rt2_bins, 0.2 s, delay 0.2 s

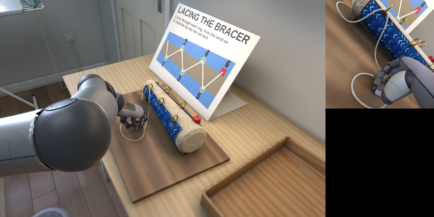R 482 -146 19, 0 1 -100, 90 -44 0, 0, tips 15 35 90, 15 49 92, 6 38 55, -8 35 49. Base. Camera 208 -573 509, 52 57 -63, 74 -67 1

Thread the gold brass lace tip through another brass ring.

0 128 128 127 128 128 128 253 128 128 128 128 128 128 128 128 128 128 128 128 128 128 128
